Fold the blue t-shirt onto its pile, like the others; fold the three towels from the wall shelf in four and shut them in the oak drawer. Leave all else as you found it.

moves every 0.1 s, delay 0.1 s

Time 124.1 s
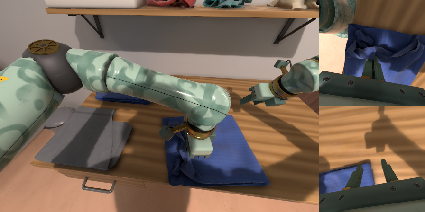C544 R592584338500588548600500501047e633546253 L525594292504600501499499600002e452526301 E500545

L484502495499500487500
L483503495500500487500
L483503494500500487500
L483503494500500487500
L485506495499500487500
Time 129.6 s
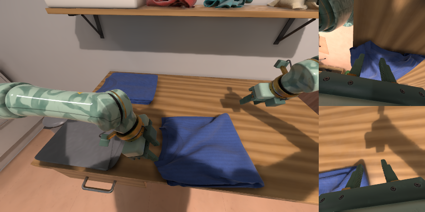C544 R593584338500588548600500501047e633546253 L497594293541591498510498599038e402542293 E500545

L489488513504513511500
L489488513503513511500
L489487513503513511500
L489487513503513511500
L489487514503512511500
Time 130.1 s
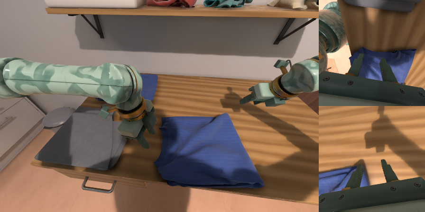C544 R592584338500588548600500501047e633546253 L491587300520598496535496594042e408531295 E500545

L490487514503512511503
L489487514504513511500
L490488513504512510500
L494492508502507506500
hold
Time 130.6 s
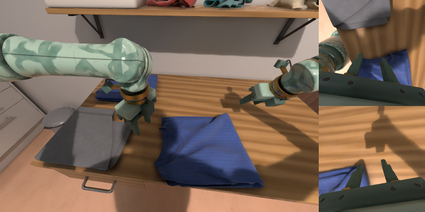C544 R592584338500588548600500501047e633546253 L486580307501600500555500583045e414522296 E500545

hold
hold
R497501499502500500500 L505503504505506502500
R494503498503500500497 L511506510509511503500
R493504498503500500500 L515507512510513504500
R492504498503500500500 L515507511509513504500
